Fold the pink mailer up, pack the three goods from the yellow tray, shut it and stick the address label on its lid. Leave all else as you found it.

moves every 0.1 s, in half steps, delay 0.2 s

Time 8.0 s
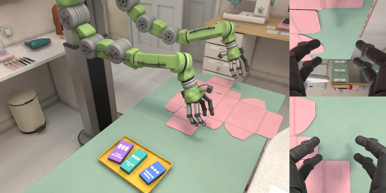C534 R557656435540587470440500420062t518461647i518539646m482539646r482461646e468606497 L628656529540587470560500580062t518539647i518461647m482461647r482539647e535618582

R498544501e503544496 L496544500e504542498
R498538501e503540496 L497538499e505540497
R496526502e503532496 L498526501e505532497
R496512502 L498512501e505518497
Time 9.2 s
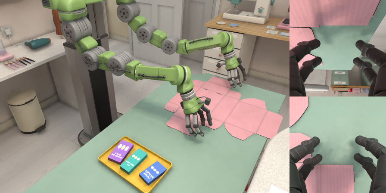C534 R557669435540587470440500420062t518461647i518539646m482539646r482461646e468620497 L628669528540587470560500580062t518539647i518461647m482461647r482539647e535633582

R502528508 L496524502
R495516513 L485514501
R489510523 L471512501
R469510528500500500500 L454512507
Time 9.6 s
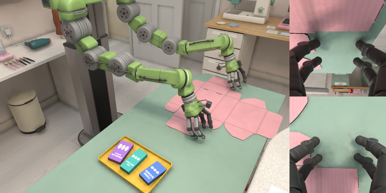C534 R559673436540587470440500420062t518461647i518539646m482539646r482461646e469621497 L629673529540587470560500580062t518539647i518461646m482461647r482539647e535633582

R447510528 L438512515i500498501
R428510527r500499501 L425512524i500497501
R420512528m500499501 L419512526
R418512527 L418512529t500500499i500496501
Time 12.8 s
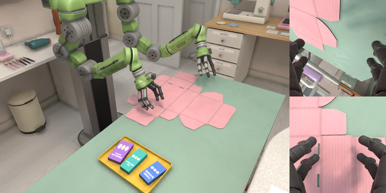C534 R507666480544584468441500419073t518455647i518545646m482545647r482455647e417648533 L585660538518574435553548570119t518568647i518434647m482433647r482567647e512653601

R493498622491482482500 L529472472444504545500
R490500623492482479500 L526472471447506546500
R489500622492482479500 L526468467448508544500
R489504622491480478500 L527474464452506539500
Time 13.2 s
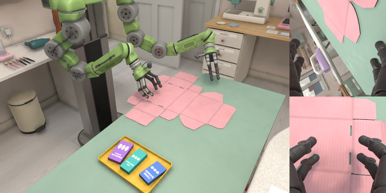C534 R507665508557575467449501414073t518455647i518545646m482545647r482455647e403652537 L591653531496541409529588539126t518574647i518426646m482426646r482574646e521649603

R491506618489478478500 L525482465460504531500
R495512612490478480500 L514510478476502519500
R497516602491478482500 L502538490
R502520581495480485500 L497546499498500501500
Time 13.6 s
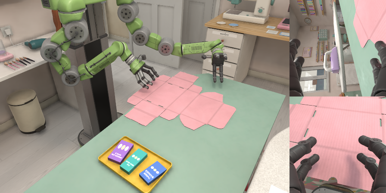C534 R505665529570565469459501409073t518455647i518545646m482545647r482455647e392654529 L596647525485510402506599510126t518574647i518426647m482426646r482574646e531643602

R505520560496484488500 L498538501
R503514534497490495500 L498528501
L497520499
R499500503 L497508499
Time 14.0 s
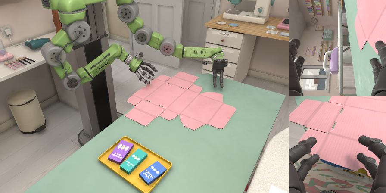C534 R506668549581554477473500404073t518455647i518545646m482545647r482455647e393657523 L598654523484502401500600502126t518574647i518426647m482426646r482574646e533644601

hold
hold
hold
R500508500501500497500 L498496501
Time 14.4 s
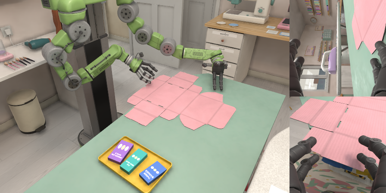C534 R507669551582553478474499403073t518455647i518545646m482545647r482455647e394657523 L598657523484502401500600502126t518574647i518426647m482426646r482574646e533644601

R501516502 L498494501
R501520502
R498520501
R498518501
R498516501
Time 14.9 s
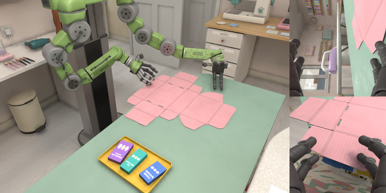C534 R507671551582553478474500403073t518455647i518545646m482545647r482455647e394658523 L598656523484502401500600502126t518574647i518426647m482426646r482574646e533644601

hold
R497506499 L496498493
Rm500499500 L491500464
L485502434
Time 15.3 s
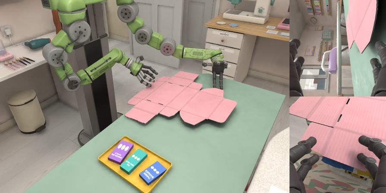C534 R507674551582552478475500403073t518455647i518545646m482546647r482455647e393658523 L598656523484502401500600502126t518574647i518426647m482426646r482574646e533644601

L482504415
L483500417
L487490446497504499500
L490476480494508501500
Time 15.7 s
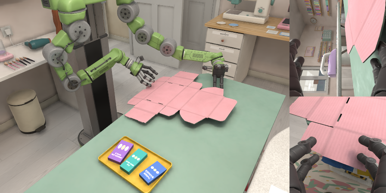C534 R507674551582552478475500403074t518455647i518545646m482545646r482455647e393658523 L596657512484502401500600502126t518574647i518426647m482426646r482574646e533643595

L489470501492512502500
L489470505492512502500
R498494501 L490472503492510502500
R500488500 L492478502494508501500
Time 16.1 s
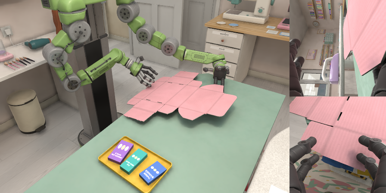C534 R507675551582553478474500403074t518455647i518545646m482544647r482455647e393658522 L594654505479498402500600498126t518574647i518426647m482426646r482574646e536639591

R502472495499504498500e508514507 L492488502e509486496
R505460487496508493500 Lt501500500
R515462468491518482500
R525476447487528473500
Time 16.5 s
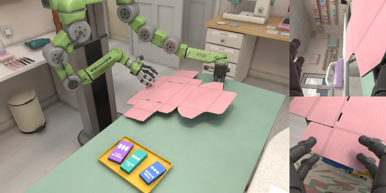C534 R507672550582552478474500404074t518455647i518545646m482545647r482455647e394659523 L592649505473494404499600494126t518574647i518426647m482426646r482574646e538636591

R532492435484534468500
R534502434483536466500
R530514438484534468500
R525522447486528471500
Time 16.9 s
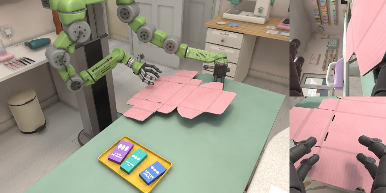C534 R511667543584539463461498408074t518455647i518545646m482545647r482455647e396662525 L592649505473494404499600494126t519574646i518426647m482426646r482574646e538636591

R516530465490518480500 Lt499500500
R506530486
R498520496
R497514499m500501500
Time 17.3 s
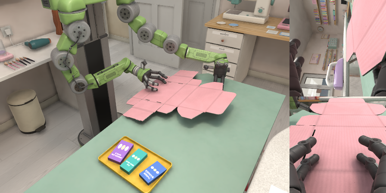C534 R518670530580516442441500419074t518455647i518545646m482545647r482455647e400666529 L592649505473494404499600494126t519574646i518426647m482426646r482574646e538636591

hold
hold
R497508499503502501500 Lt500499501
L497494499500502500500
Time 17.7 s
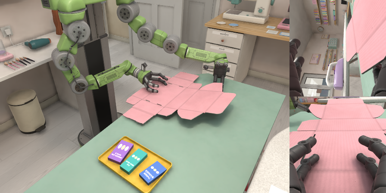C534 R518672529580515441440500420074t518455647i518545646m482544646r482455647e401666529 L592649505473494404499600494126t518575646i518426647m482426646r482574646e538636591

L488482493498510501500
L475466490495520503500
L469452500493524504500t501498500
Rr500499499 L465444515493526504500
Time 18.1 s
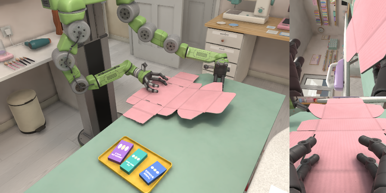C534 R518672529579515441440500420074t518455647i518545646m482545646r482455647e401666530 L591648505471493405498600493126t518575647i518426647m482426646r482574646e539634590

R496510500m500500501 L457442526498526501500
L448442530502526499500e482514509
L438448537505524497500t501498501e475528512
Rr500499500 L433454540505524497500t501498501e473528513
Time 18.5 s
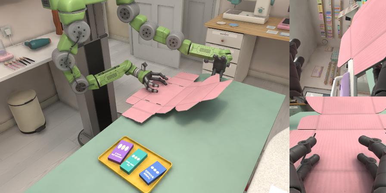C534 R518671529579514440440500420074t518455647i518545646m482546646r482456646e401666530 L584638507455489411496599490126t518575646i518426647m482426646r482574646e542629589

L429464542505522497500
L427478543507518496500
L427488543509512496500
Rr500499501 L429496542509508496500
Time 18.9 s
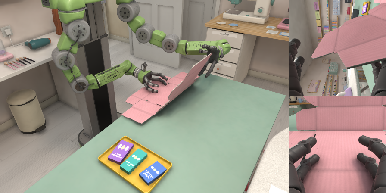C534 R518672529579515440440500420074t518455647i518545646m482545647r482455646e401665530 L571629516442494419497600495126t518573647i518426647m482426646r482574646e535635592

L435508539508504494500
L438518533506502495500
Rm500499500 L444536521505502497500
L451550509t501500500
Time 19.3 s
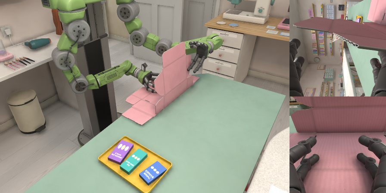C534 R518672529579515440440500420074t518455647i518545646m482545647r482455647e401666529 L558628524438503421502600502126t518573647i518426647m482426646r482574646e525644597

L460556500t501502500
Rm500500499 L469552495
L479546493500502500500t500503499
L485540492t500503498
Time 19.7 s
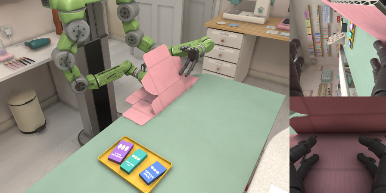C534 R518672529579515440440501420074t518455647i518545646m482545647r482455647e401666529 L548637527438505422503600504126t519571648i518426647m482426646r482574646e515651600

L491532495t500504498
Rm500499500 L496522500
Rr500500499 L496512502t500505498
L496508500t500508497
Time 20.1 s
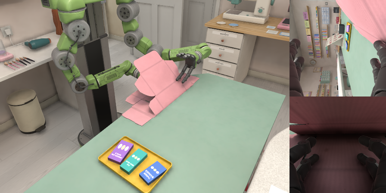C534 R518672529579515441440501420074t518455647i518545646m482545646r482455647e401666529 L545645526437505422503600504126t519571647i518426647m482426646r482574646e512654600

L497506499
L497502499t500511496
L501490502t499512495
L507474505t499513495
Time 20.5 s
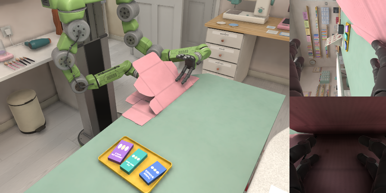C534 R518672529579515441440501420074t518455647i518545646m482545646r482455646e401666529 L544647526437505422503600504126t519568648i518426647m482426646r482574646e512655600

L517452507t500513495
Rr500500501 L527436509
Rm500500501 L543426510498498501500
L562428512496494502500t500498501
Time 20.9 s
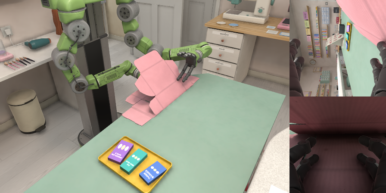C534 R518672529579515440440501420074t518455647i518545646m482545646r482455646e401666530 L546642527437505422503600504126t518580644i518426647m482426646r482574646e514653600

L581448516496488504500t500496502
L592470524492482506500t500494502
L592488537492478506500t501494502
L578494544493478504500t501495502
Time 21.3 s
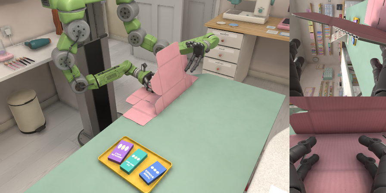C534 R518672529579515441440501420074t518455647i518545646m482544647r482455647e401666529 L558629529440503420502600502126t518580644i518426647m482426646r482574646e524645599

L547498532496486502500
hold
hold
Lt500501500
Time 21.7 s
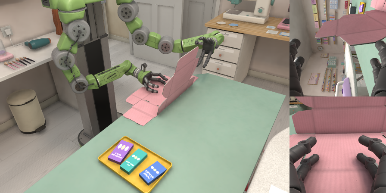C534 R518672529579515440440501420074t518455647i518545646m482545647r482455647e401665529 L574627536451497413499600497126t519574647i518426647m482426646r482574646e530642604

L497498499500498500500
Rm500501499r500500499
hold
R496492500 L490506498505500493500t500494500i500506500m500507500r500494500
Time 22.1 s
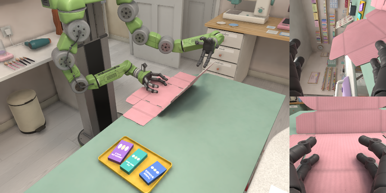C534 R518672529579515440440501420074t518455647i518545646m482545647r482455647e401665529 L575627536451497413499600498126t519574647i518426647m482426646r482574646e530642604

R491470504 L478518495512500479500t500488500i500511500m500512500r500488500
R473460518 L462528490521500465500t500489500i500511500m500512500r500488500
R448468539 L448536485531498455500t500491500i500511500m500512500r500488500
R427484556r500500501 L442542477540496451500t500494500i500511500m500512500r500488500
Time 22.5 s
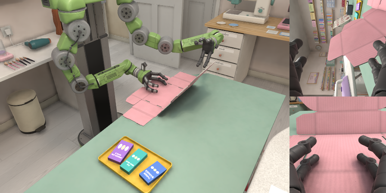C534 R518670530579516441440501420074t518455647i518545646m482545646r482455646e401665529 L573629536452503412505600501120t519568647i518432647m482433647r482567647e529643604

R419492562 L441544471545496451500t500495499i500511499m500512500r500488500
R417504559499500498500 L441546467548496454500t500494499i500511499m500512500r500488500
R421520548496502497500 L442546464549496455500t500493500i500511500m500505500r500495500
R430544526496502496500 L445546460551496459500t500492500i500506500m500505500r500495500
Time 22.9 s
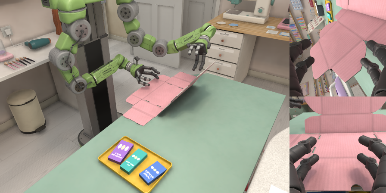C534 R505666539579516441440501420074t518455647i518545646m482545646r482455647e400663524 L563639532461540417535590527095t519557647i518446647m482448647r482552647e520647601

R445570501494504492500 L443548457555494462500t500491500i500504500r500497500
R466586481494504492500 L442550455558494464500t500501500i500504500m500504500r500496500
R487588473495502494500 L441554453560494468500t500493500i500517498m500517498r500483498
R509570469496502497500 L442556455561496474500t500498500i500501500m500501500r500499500
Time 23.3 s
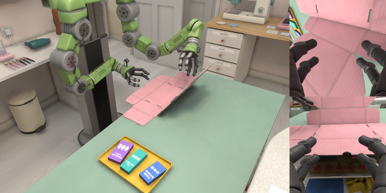C534 R491674545579511440440501420074t518455647i518545646m482545646r482455647e401663517 L552650524481576438556560557076t519548647i518456646m482456647r482545647e510648593

R531538464 L444556459559496480500t500495499i500496500
R535512472500500500500 L446554467556498488500t500499500i500492501m500492501
R519500484 L451548477549500496500
Re495500498 L465544488534500501500e482452473
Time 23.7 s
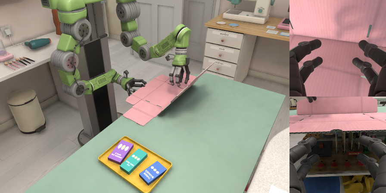C534 R492687539578507438438500421074t518455647i518545646m482545646r482455647e399665517 L541662516499597475562521576067t519544646i518461646m482461646r482539646e500643581

L483542497516500501500e492484493
R499494503 L495540503e494510505
R499484503 L499534503e495520507
R499470503 L499522503e498512505
